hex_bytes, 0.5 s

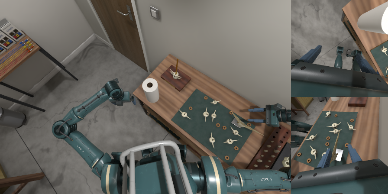R 504 896 205, -72 66 21, 27 -1 96, 51. L -238 780 279, 0 100 0, 100 0 -3, 110. Base. Camera 1032, -13 92 37, 99 14 0

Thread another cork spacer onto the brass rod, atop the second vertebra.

64C7106AD87E7FA787887800800800800800800000800800800
